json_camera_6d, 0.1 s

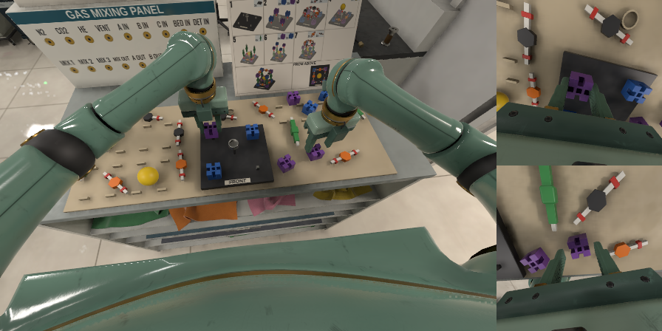R 197 -57 544, 1 47 88, 96 -25 12, 51. L -107 -106 551, -1 48 88, 99 -11 7, 36. Base. Camera 1389, 0 -48 -88
{"right": {"position": [0.197, -0.057, 0.544], "rotation": [-0.278, -0.847, 0.453, 0.961, -0.249, 0.125], "gripper": 0.051}, "left": {"position": [-0.107, -0.106, 0.551], "rotation": [-0.132, -0.870, 0.475, 0.991, -0.112, 0.070], "gripper": 0.036}, "base": [0.000, 0.000, 0.000]}

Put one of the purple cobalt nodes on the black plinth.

{"right": {"position": [0.196, -0.057, 0.544], "rotation": [-0.277, -0.846, 0.456, 0.961, -0.250, 0.120], "gripper": 0.051}, "left": {"position": [-0.107, -0.106, 0.551], "rotation": [-0.135, -0.870, 0.475, 0.991, -0.117, 0.068], "gripper": 0.000}, "base": [0.000, 0.000, 0.000]}
